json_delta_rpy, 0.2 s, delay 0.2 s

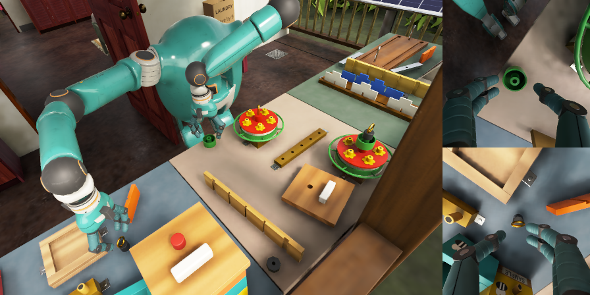R 585 -490 77, 3 0 -100, -76 65 -2, 34, tips 0 -26 145, 12 24 146, -12 25 146. L 338 -122 53, 0 0 -100, 71 70 0, 57, tips 0 38 146, 12 -36 146, -12 -37 147. Base. Camera 996 -331 654, -67 25 -70, 44 89 -10

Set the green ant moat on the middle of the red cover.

{"right": {"position": {"x": 0.2, "y": -0.4, "z": -0.7}}, "left": {"position": {"x": -0.1, "y": 0.0, "z": -1.0}, "grip": 0.46}}
